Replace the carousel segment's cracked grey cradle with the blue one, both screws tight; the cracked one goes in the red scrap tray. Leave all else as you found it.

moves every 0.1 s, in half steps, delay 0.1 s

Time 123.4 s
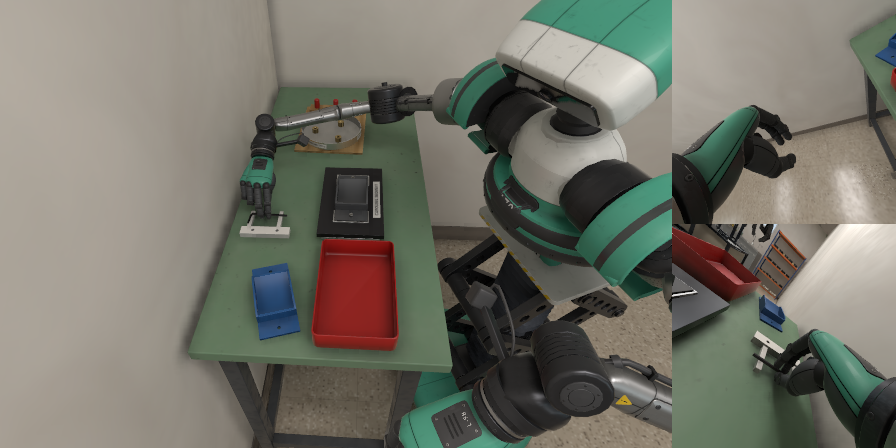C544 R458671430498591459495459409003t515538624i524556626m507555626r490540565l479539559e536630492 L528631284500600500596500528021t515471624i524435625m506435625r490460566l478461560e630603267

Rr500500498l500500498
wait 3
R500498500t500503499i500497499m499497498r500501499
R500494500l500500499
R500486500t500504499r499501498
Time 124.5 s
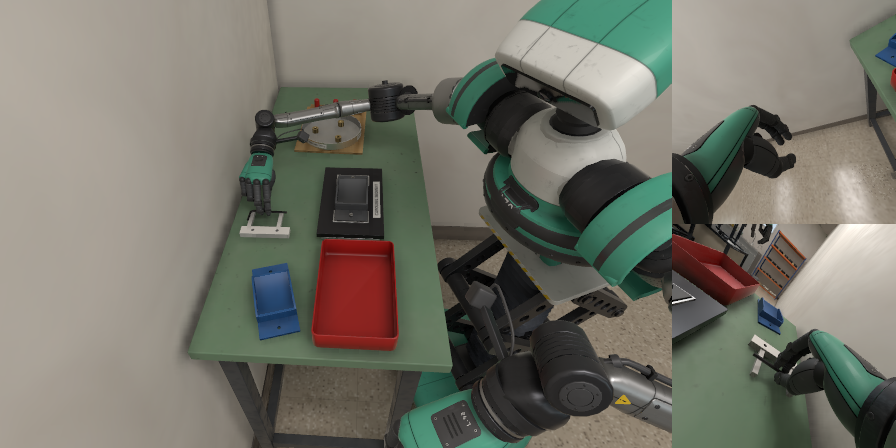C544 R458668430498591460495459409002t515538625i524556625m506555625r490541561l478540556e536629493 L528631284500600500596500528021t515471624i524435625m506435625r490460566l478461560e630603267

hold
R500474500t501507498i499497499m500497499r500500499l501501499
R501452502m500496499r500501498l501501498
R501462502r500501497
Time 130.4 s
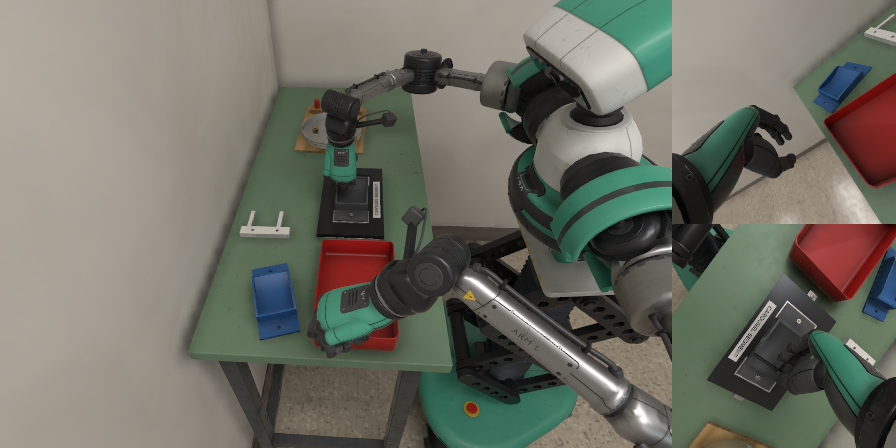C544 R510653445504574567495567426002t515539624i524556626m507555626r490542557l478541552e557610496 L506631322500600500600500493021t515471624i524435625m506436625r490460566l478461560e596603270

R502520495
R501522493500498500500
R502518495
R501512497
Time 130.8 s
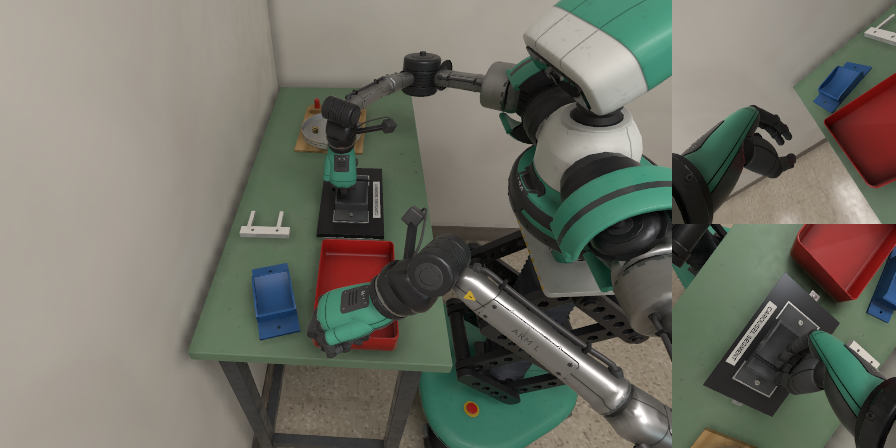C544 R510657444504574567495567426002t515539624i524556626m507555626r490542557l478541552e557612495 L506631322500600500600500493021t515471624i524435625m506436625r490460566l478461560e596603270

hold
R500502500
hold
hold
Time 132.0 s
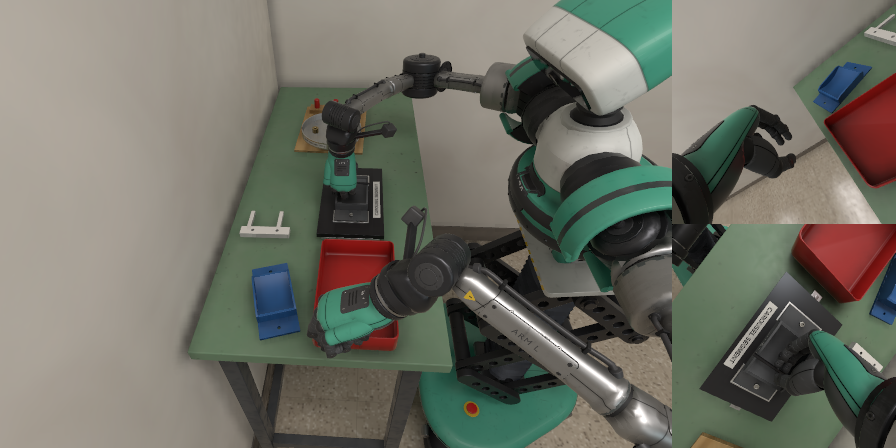C544 R510659444504574567496567426007t515536625i524558625m507558626r490542557l478541552e557612495 L506631322500600500600500493021t515471624i524435625m506436625r490460566l478461560e596603270

Rm500506500r500498506
Rt500496499r500499505l501499506
Rr500500504
Rr500500503
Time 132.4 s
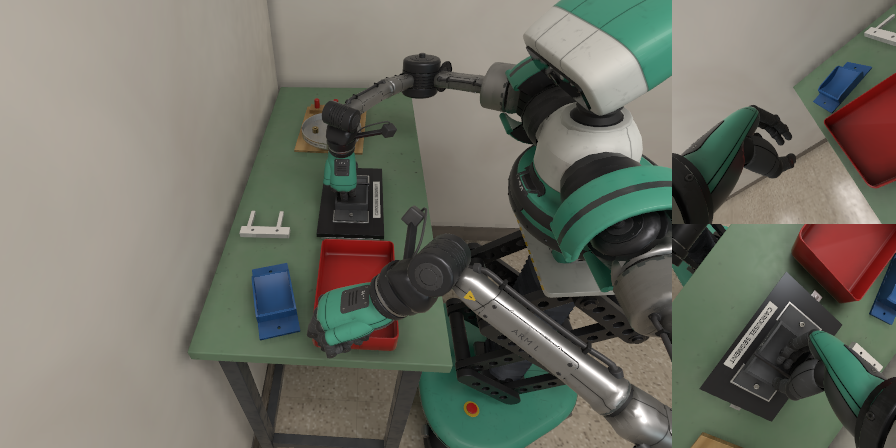C544 R510659444504574567496567426020t515529625i524565625m507565626r490540562l479539555e557612495 L506631322500600500600500493021t515471624i524435625m506436625r490460566l478461560e596603270

Rl500500502
Rr500500502
Rr500500501
hold
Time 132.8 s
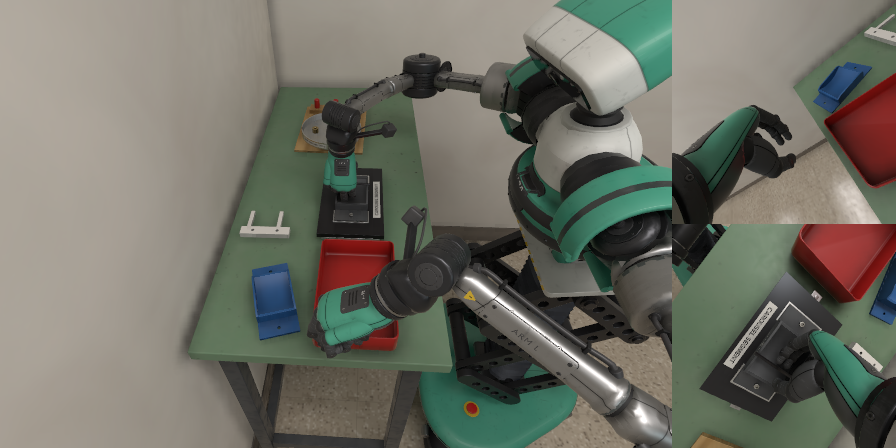C544 R510659444504574567496567426021t515529624i524565625m507565626r490541565l478539559e557612495 L506631322500600500600500493021t515471624i524435625m506436625r490460566l478461560e596603270

hold
R498498501494524501500
R495496503487552502500
R492494506482578504500
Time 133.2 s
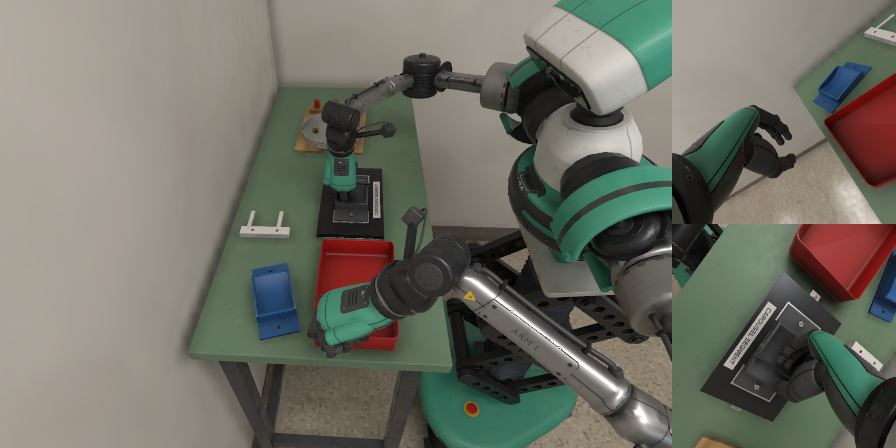C544 R510659444508575565490566425021t515529624i524565625m507565626r490541566l478539560e557613495 L506631322500600500600500493021t515471624i524435625m506436625r490460566l478461560e596603270

R490494507479596508500e525504533
R485492514480606514500e533500542
R484498517482610518500m498504500e538504542
R485500516485610520500m498507501e542504542
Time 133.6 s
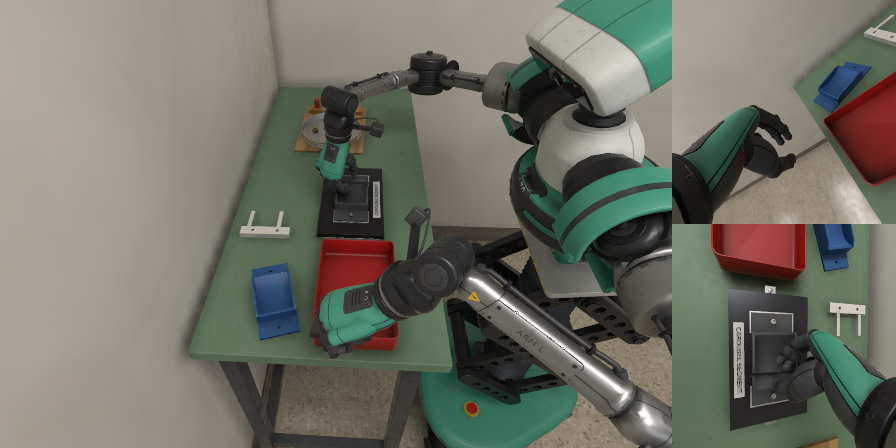C544 R510657444537585538441553439019t515529624i524565625m508559624r490541566l478539560e562614501 L507631321500600500600500493021t515471624i524435625m506436625r490460566l478461560e596603270

R492502515490610520500m499510503e540502536
R501500511495610522500m499509503e530500525
R503498507500608522500m499508503e516500515
R504498505504608522500m499507502e497502499
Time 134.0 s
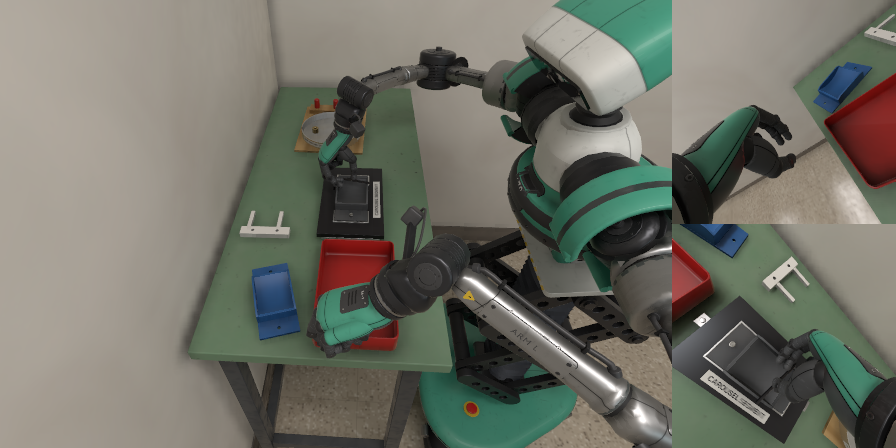C544 R508656445537593498407537501020t515528624i524565625m506563624r490541566l478539560e570614509 L505631322500600500600500493021t515471624i524435625m506436625r490460566l478461560e596603270

R504498503510608522500
R503496501516606519500e459500462
R503496496519606515500m501497500e444474449
R502496495521606512500m501495499e436438436
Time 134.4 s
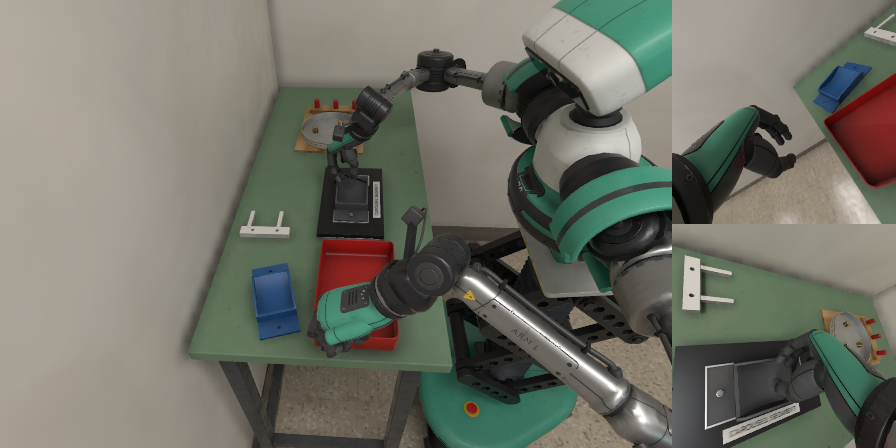C544 R508656445512598484432520571024t515528624i524565625m505570626r490541566l478539560e567614506 L506631322500600500600500493021t515471624i524435625m506436625r490460566l478461560e596603270

R502496495523602507500e437408426
R499494498520578504500e457410434
R498494501514550502500e475440452
R500496500506524499500
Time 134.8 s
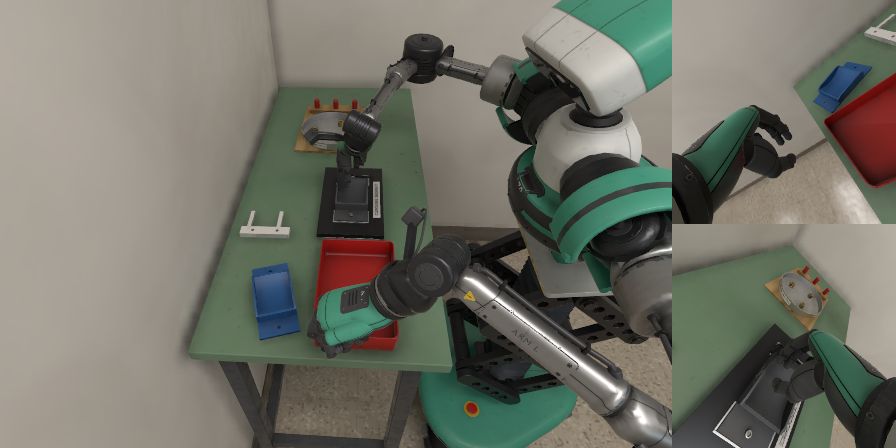C544 R507655445496600498499502600022t515528624i524565625m506565625r490541566l478539560e554596490 L505631321500600500600500493021t515471624i524435625m506436625r490460566l478461560e596603270

hold
R500498500
R500498500500500500500
hold
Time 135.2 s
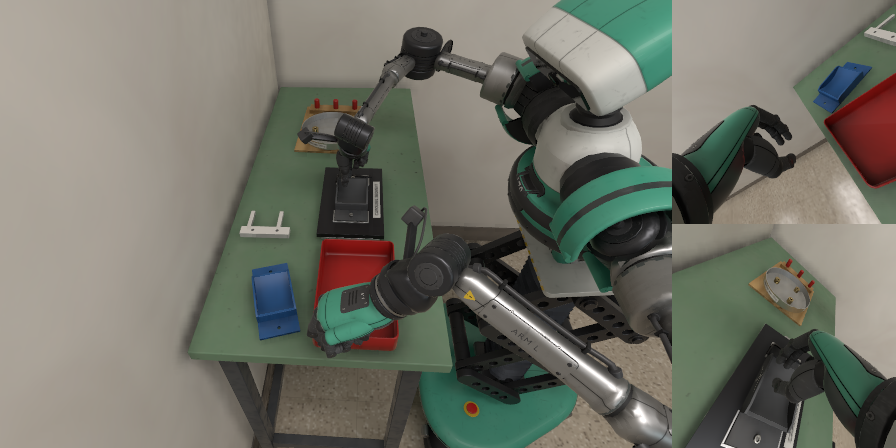C544 R507655445496600500506500600022t515528624i524565625m506565625r490541566l478539560e553596489 L506631322500600500600500493021t515471624i524435625m506436625r490460566l478461560e596603270

hold
hold
R507490505e507478505
R514480515e514460511
R529480533499500498500e526456525
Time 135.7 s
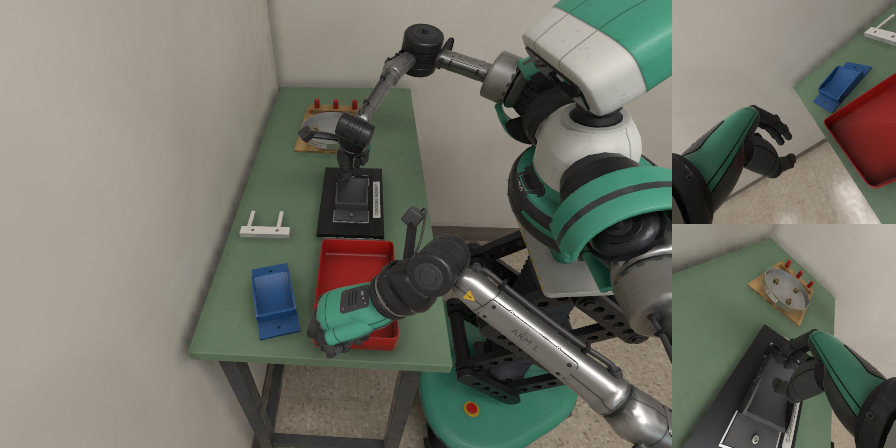C544 R508653446496600500506500600022t515528624i524565625m506565625r490541566l478539560e554594489 L505631322500600500600500493021t515471624i524435625m506436625r490460566l478461560e596603270

R543488548500500496500e537458540
R550494558500502496500e547458546 Le501500502
R550496558500502496500e550460543
R540498545e542466531
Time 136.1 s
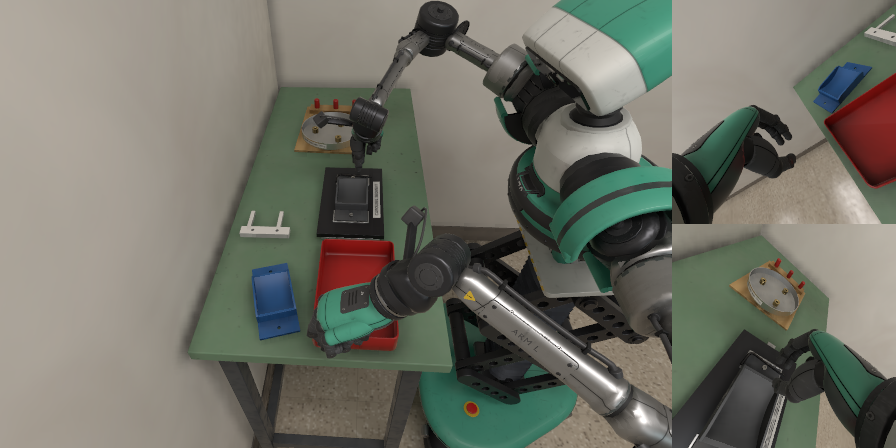C544 R517651456498600500506500600022t515528624i524565625m506565625r490541566l478539560e562585497 L506631322500600500600500493021t515471624i524435625m506436625r490460566l478461560e596603270

R525498528e528474516
R512500512501500497500e512488507
R504500503e502494499
hold
